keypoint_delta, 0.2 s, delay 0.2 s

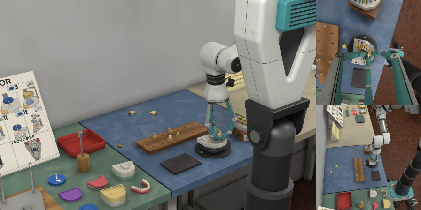R 192 810 1503, 7 100 4, 29 1 -96, 7, tips 0 -13 199, 11 8 199, -3 2 199. Base. Camera 869, 0 42 91, 100 1 0

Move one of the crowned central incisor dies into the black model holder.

R500500500499501504501501496t500499500i501500500m499500500 B500500500
